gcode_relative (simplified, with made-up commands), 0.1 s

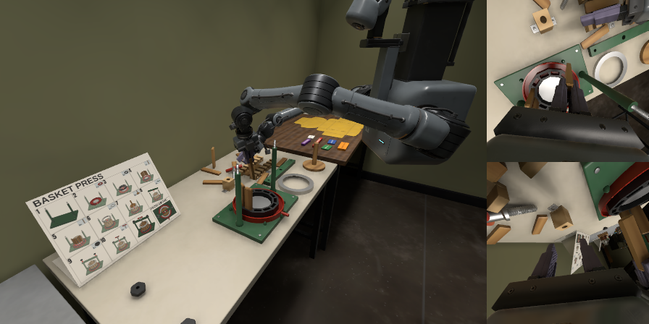R 613 -214 131, 57 60 -56, -62 76 18, 46. L 569 -52 214, -12 -25 -96, -87 -44 22, 11. Base. Camera 516 904 664, 7 -90 -44, -100 -7 -2

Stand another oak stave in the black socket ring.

T1 G91 G1 X12.6 Y1.3 Z-3.5 A-1.6 B2.2 C-2.8 S45.5
T2 G91 G1 X4.3 Y10.0 Z-2.0 A1.6 B-1.8 C-3.7 S0.0
